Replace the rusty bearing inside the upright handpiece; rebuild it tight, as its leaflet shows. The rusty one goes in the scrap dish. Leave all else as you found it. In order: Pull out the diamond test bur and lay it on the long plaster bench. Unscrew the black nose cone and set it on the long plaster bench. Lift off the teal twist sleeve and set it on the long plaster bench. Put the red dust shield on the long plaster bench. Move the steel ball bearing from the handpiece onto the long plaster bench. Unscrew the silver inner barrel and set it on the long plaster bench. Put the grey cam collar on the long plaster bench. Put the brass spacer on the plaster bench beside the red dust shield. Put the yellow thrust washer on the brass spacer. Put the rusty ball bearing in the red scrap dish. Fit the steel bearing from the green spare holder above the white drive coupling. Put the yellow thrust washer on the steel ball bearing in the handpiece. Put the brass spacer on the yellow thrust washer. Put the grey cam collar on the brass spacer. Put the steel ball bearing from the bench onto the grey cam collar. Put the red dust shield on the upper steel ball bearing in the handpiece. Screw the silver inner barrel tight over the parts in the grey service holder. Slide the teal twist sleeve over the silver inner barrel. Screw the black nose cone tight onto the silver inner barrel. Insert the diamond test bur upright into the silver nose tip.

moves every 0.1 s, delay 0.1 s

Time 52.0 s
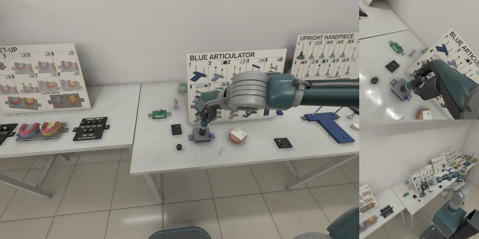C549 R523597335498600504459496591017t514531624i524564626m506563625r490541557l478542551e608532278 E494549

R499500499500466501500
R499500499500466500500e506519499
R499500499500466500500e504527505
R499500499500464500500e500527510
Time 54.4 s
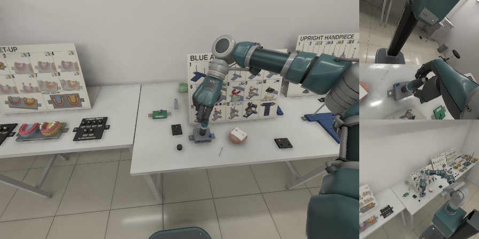C549 R523597335498600495439495421027t513525624i524568625m506568625r490542557l478542551e591544300 E494549

R498498499501555501500r500499507l500499503e537497460
R499498499501554501500t501500500
R499498498501550501500r500500504l501499503
R498499498501545501500r500500502
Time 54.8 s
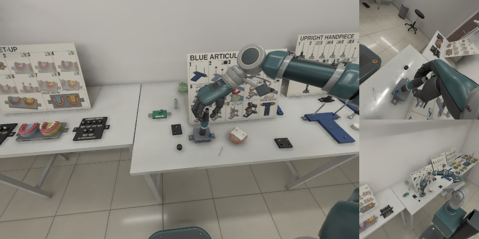C549 R523597335496600499401496488028t514525624i524568625m506569625r490540563l478540555e606542285 E494549

R497499499501541501500r500500502l501499503e513491477
R497499499501538501500
R498498498500536501500l500500502
R498499497500535501500e503501495
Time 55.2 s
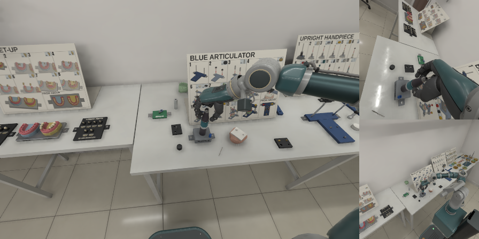C549 R523597335496600502413496548028t515525624i524568625m506569625r490540566l479539558e612539276 E494549

R498499498500536500500
R498499499500537500500
R498499500500539500500
R498499500500543500500
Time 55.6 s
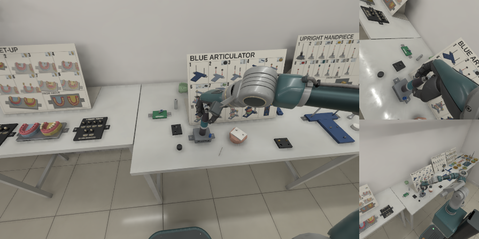C549 R523597335497600503449496586028t515525624i524568625m506569625r490540566l479539560e611538277 E494549

R498500499500547499500e469482535
R498499499500551499500
R498499500500553499500e451479541
R499500500500554499500
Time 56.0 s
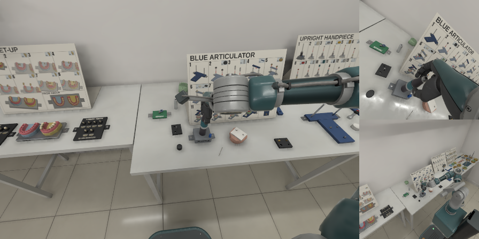C549 R523597335500600505515495599028t515525624i524568625m506569625r490540566l479539560e598531290 E494549

R499500499499555499500t500502500i500497500m500497500e450489533
R499500498499555499500i500499500m500499500e450483525
R499500498499552499500t501507499i499497499m500497499r500500498l500501498e452476515
R499499499499543499500t500503500i500496500m500496500r499500500l501500500e463481508
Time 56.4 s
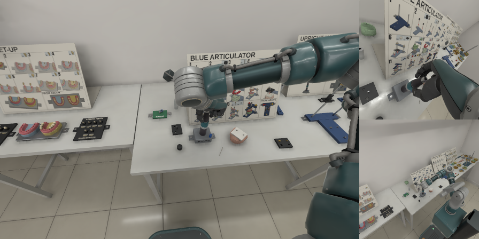C549 R523597335504600504586495550025t515527624i524567625m506567625r490540566l479539560e572522305 E494549

R499499499499532499500t500503501r499500500e474485504
R500499499499517500500t500497501i500500501m500497501r500500501l500500501
R499499499499506500500i500503500m500496500
Rm500495500
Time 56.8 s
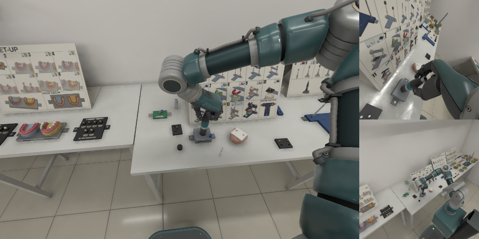C549 R523597335505600501599495515021t514528625i524564625m506564625r490540566l479539559e566518306 E494549

Rm500495500
Rt501506499i500496500m500499499r500500499
Rt501510498i499494499m500497498r500500497l501500497
R499500499500497500500t501512498i499494499
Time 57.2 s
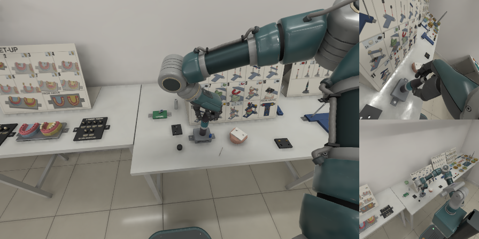C549 R523597335505600501599495513022t515527625i524567625m506562626r490540566l478539560e566518306 E494549

R499500499500486500500t500507498r500500497
R500500498501474500500t501508498m500495498r500500497l501500498e513495492
R500500498501460500500t501510497i500495498m500494497l501500498
R499499499500451500500r500500497l500500498e534497481
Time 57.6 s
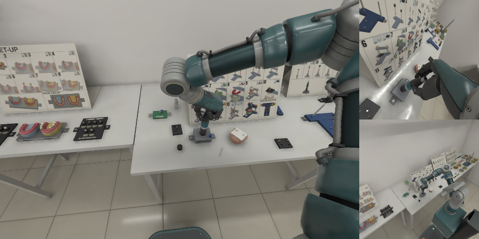C549 R523597335504600502592495540018t515530624i523564625m506562625r490540562l479539556e571516303 E494549

R499499499500447500500t500512496i499494498m500493497r500500497l500500498
R499499498501446500500t500514496i499494499l500500498
R498499498500446500500t501515495i499493498m499491496r500501497l500501498e559526469
R499499498500447500500t501515496l500501498
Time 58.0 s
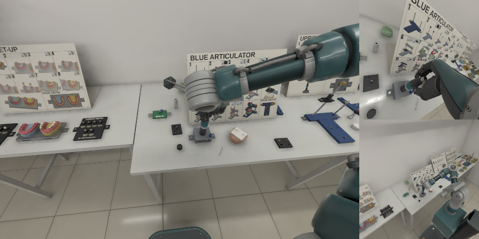C549 R523597335502600504545495589017t515530624i524564625m507562625r490540559l479539554e586518295 E494549

R499499499501449501500t501514496i499492498
R499499498501452501500r500501499l500501499e539523462
R499499498500458500500
R498499498500463500500
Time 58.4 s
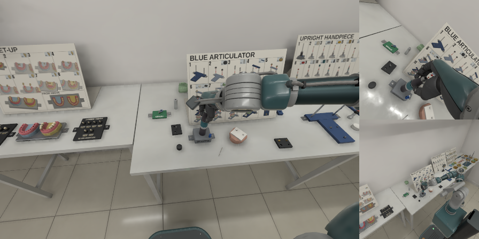C549 R523597335498600504472495596017t515531624i524564625m506563625r490541557l478541552e606530280 E494549

R499499498500466501500r499501499l500501499
R499499499500466501500e509518493
R499499499500466500500e507526500
R499499499500466500500e503528506
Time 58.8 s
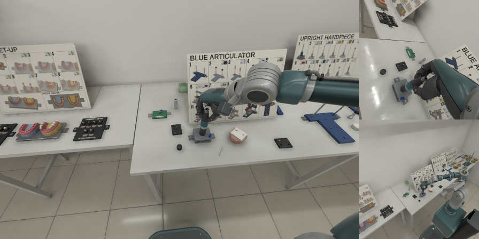C549 R523597335497600504427495568017t514531624i524563625m505563625r490542556l478542551e611536274 E494549

R499499499500463500500t503512497i499494498m500492497r500501500e498526512
R499499499499459500500t503514496m500491497e493522518
R500499499499455500500i499493498
R500499498500450500500
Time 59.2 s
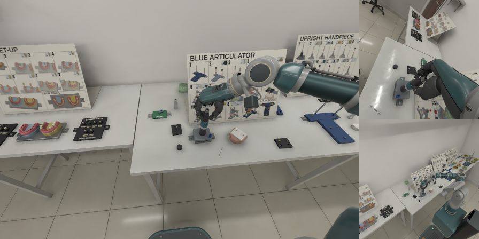C549 R523597335495600500401495512017t515531624i524563625m505562625r490543556l478542551e609547282 E494549

R499499498500447500500
R499499498500446500500e466503539
R499499498500446500500
R499499498500446499500e459496535
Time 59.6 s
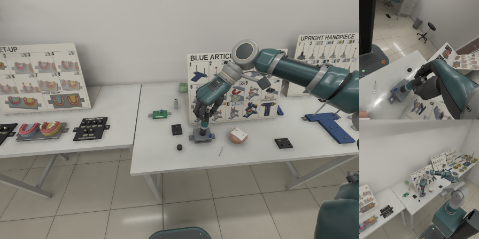C549 R523597335495600497421494439016t514531624i524563625m505562626r490543556l478542551e596550297 E494549

R500499498500446499500e458492531
R500499498501445499500e459490526
R500499498501448498500t502516495e462484520
R500499498501457498500e468475513
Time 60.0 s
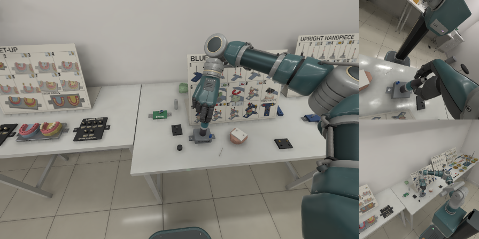C549 R523596334497600495479494402017t514530624i524562625m505561625r490543556l478542551e583547306 E494549

R500499498500468498500e475472507
R500499499501483499500
R501500499501494499500t502517495m500494497
R501500499
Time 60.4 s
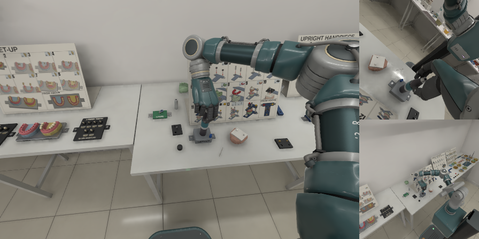C549 R523596334501600494526494404016t515529624i524562625m505560625r490543556l478542551e573538310 E494549

hold
hold
R501498499
R501496499
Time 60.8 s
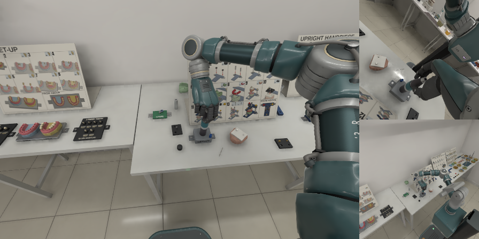C549 R523596335501600494528494404016t515529624i524562625m505560625r490543556l478542551e573538310 E494549

R501495499
R500494499
Rt501515495i499495498m501495497
Rt501517495m501494497
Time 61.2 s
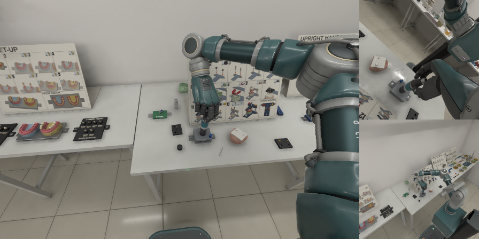C549 R523594335501600494527494404017t515529624i524562625m505561625r490543556l478542551e573537310 E494549

Rt501514496i499496499m500495498
Rt502516495i498495498m500494497
Ri498494498
R500498498500507500500m500493497e501497499
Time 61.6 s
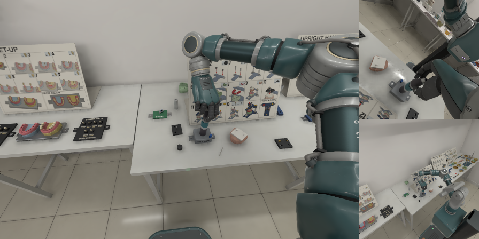C549 R523594335501600495527495404017t515530624i523562625m506561625r490543556l478542551e573537310 E494549

R500495498500518500500
R500493499500531500500
R500493499500543500500e526500486
R500493499500551500500e533498480
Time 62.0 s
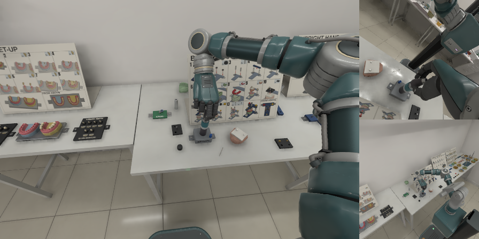C549 R523592335500600495503495400017t515530624i523563624m506561625r490543556l478542551e577536308 E494549

R500493498501554500500e539498474
R500493498500554500500e541499469
R500493498500554501500e541499465
R500493499500549501500e536501466
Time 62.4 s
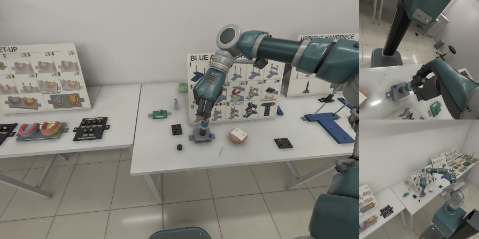C549 R523590335497600496426495433017t515530624i523563625m506562625r490543556l478542551e596534294 E494549

R500493499501539501500e527499471
R499493499501525501500
R498493499500512500500
R499493499t501513496i499494498m500494497
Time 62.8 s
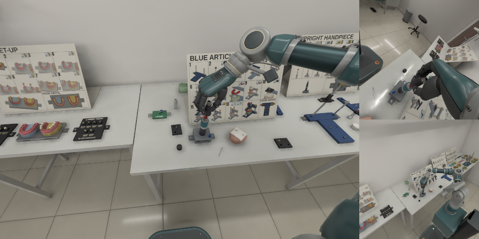C549 R523587335495600499403495476017t515530624i523563625m506562625r490543556l478542551e603534286 E494549

R499491499t500510497i500496499m500495498
R499488499
R499486499
R498488497i499495499
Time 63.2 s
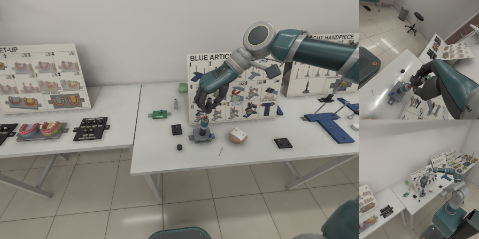C549 R523584335495600498403495478017t515530624i524563625m506562625r490543556l478542551e603533285 E494549

R495493495
R490499493500501500500
R485504490500503500500
R479511485500504500500e499498500
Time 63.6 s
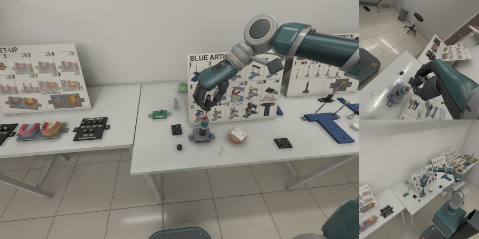C549 R521581334495600498403495478017t515530624i524563625m506562625r490543556l478542551e603532285 E494549

R473519480501505500500e498498501
R468526477501506500500e496500505
R466531475500506501500t501512497i499494498e492499509
R466535475500506501500t501514496i499493498m500493497
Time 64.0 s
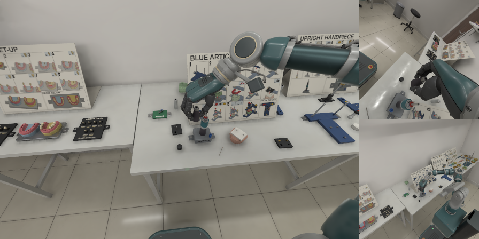C549 R509590325496600499401496487017t515530624i524563625m506562625r490543556l478542551e600531288 E494549

R466537476500506500500t501515496
R469539477500505500500
R473540480501505501500e480506520
R479537484501504501500i498493498m499492497e485514518
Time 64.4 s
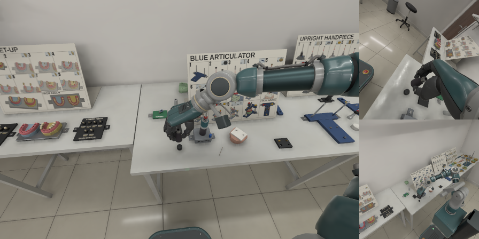C549 R497604316496600499400496494017t515531624i524563625m506562625r490543556l478542551e594530294 E494549

R486531489e490518515
R492524494500501500500e496516510
R497517497e498515506
R499514499t501510497i499495498m501495497e502514503
